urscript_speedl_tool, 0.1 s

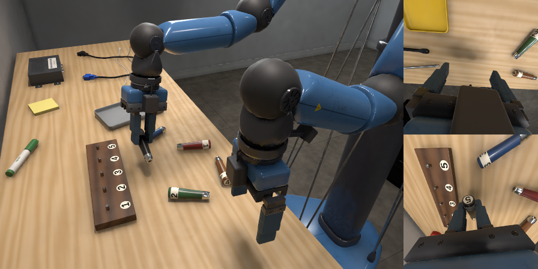R -141 413 590, -12 97 -22, 84 22 50, 24. L 87 387 343, 0 100 0, -30 0 96, 94. Camera 490, 0 56 83, 100 -1 0

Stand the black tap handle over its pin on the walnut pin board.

speedl(in_tool([0.076, -0.068, -0.045, 0.24, 0.76, -0.90]), a=5) # right
rq_move(255) # right
speedl(in_tool([0.000, 0.000, 0.000, 0.00, 0.00, 0.00]), a=5) # left
rq_move(0) # left
